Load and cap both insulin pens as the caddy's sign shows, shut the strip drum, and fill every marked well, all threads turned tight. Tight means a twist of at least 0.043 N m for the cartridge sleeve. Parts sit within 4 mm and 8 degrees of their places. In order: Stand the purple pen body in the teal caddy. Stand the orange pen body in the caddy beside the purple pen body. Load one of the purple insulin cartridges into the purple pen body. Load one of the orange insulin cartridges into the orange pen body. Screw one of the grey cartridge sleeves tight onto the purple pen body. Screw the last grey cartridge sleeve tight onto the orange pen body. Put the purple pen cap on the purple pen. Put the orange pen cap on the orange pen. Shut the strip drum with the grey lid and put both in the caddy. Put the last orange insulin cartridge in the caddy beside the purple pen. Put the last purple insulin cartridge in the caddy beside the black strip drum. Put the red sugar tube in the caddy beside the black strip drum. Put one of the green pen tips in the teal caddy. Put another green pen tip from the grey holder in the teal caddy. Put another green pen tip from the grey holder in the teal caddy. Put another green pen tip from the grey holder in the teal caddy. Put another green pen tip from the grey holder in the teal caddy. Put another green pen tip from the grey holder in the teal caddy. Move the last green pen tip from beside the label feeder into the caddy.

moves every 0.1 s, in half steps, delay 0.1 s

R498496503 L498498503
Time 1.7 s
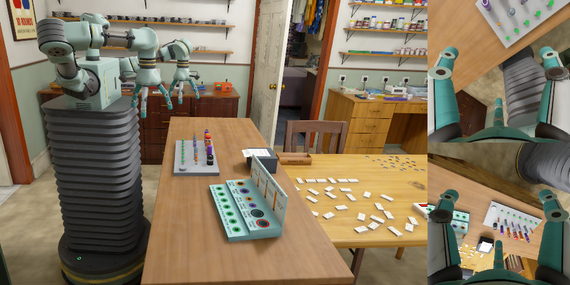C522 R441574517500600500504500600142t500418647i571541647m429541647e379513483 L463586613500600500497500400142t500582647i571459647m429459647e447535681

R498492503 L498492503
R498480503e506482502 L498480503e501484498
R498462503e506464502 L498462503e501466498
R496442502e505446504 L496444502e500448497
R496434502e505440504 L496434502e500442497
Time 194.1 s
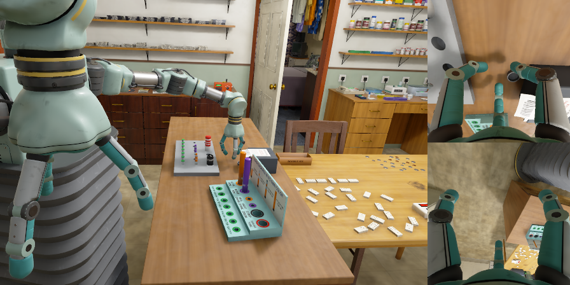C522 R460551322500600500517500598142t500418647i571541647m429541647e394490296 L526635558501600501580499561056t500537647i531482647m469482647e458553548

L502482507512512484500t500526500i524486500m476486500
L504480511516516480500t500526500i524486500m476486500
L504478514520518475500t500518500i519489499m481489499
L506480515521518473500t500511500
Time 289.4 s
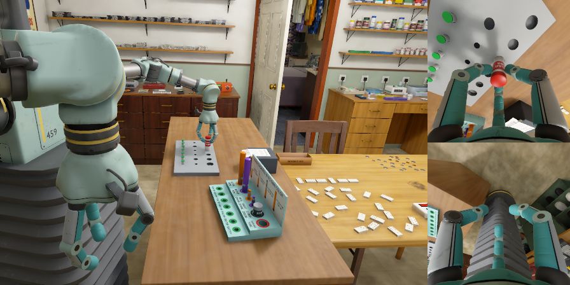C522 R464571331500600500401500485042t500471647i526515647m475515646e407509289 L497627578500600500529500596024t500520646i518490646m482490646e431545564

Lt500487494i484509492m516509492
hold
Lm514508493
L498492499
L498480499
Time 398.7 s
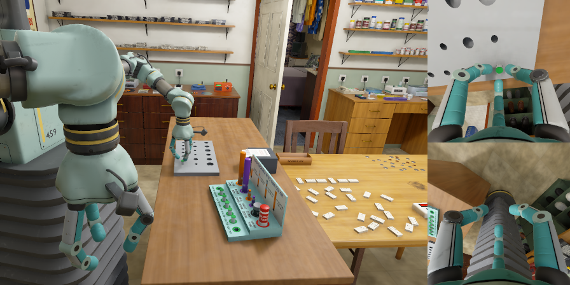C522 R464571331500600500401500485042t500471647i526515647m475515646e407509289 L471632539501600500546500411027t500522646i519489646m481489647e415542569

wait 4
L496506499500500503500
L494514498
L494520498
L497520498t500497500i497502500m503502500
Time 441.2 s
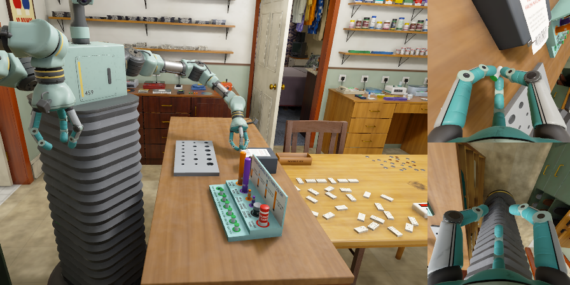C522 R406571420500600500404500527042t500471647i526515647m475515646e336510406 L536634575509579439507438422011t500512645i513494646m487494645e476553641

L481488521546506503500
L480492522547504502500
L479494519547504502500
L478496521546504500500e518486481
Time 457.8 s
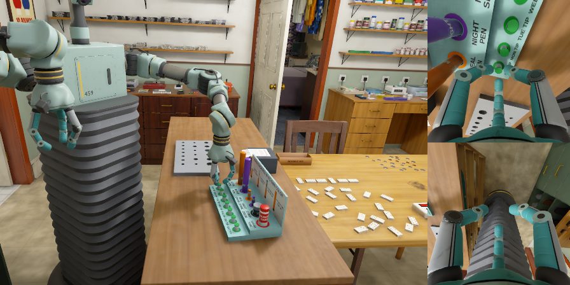C522 R405571420500600500404500527042t500471647i526515647m475515646e336510406 L510629490501600500446501416023t500520647i517490647m483490647e496552557

L493378502t500518500i516491500m484491500
L482374501
L468382498
L447400493
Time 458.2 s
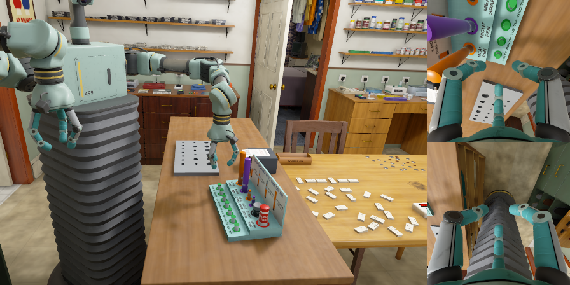C522 R405571420500600500404500527042t500471647i526515647m475515646e336510406 L508609489501600500445501416057t500537647i532482647m468482647e497539559

L429420490e496464489
L417444485e494478482
L419464487
L430482488
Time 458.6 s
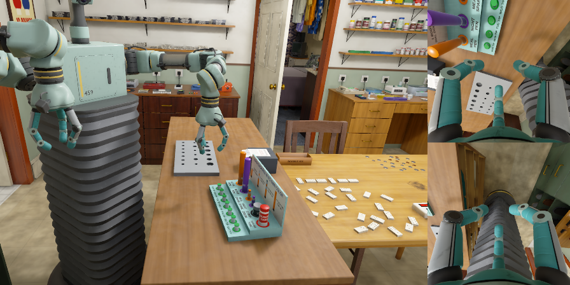C522 R405571420500600500404500527042t500471647i526515647m475515646e336510406 L495597487501600500446501416060t500538647i533481647m467481647e497533557

L445492492
L465496495
hold
hold
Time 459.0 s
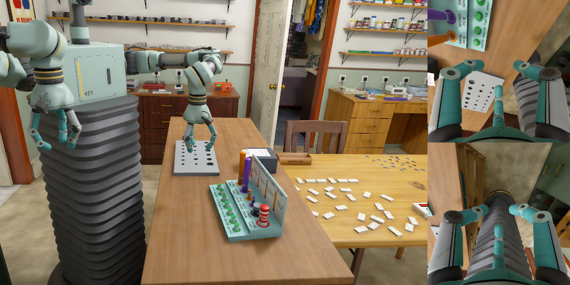C522 R405571420500600500404500527042t500471647i526515647m475515646e336510406 L488597485501600501446501416060t500538647i533481647m467481647e496532555

hold
L499498504
hold
hold
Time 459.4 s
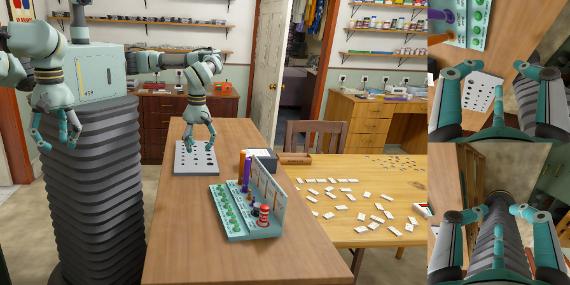C522 R405571420500600500404500527042t500471647i526515647m475515646e336510406 L488597485501600501446501416060t500538647i533481647m467481647e496532555

hold
hold
hold
hold
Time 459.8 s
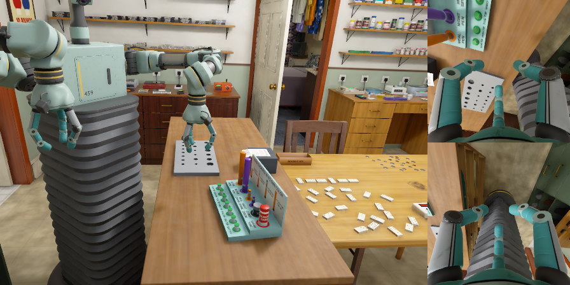C522 R405571420500600500404500527042t500471647i526515647m475515646e336510406 L488597485501600501446501416060t500538647i533481647m467481647e496532555

done
